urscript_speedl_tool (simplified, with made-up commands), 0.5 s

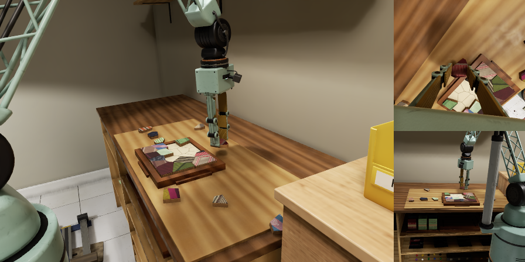R 55 341 896, 2 100 0, -54 1 -84, 50. Base. Camera 1230, -2 33 94, 100 7 0

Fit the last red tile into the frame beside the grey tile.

speedl(in_tool([-0.143, 0.149, 0.001, -0.01, 0.00, 0.92]), a=5)
rq_move(197)
set_base([0.000, 0.000, 0.000])
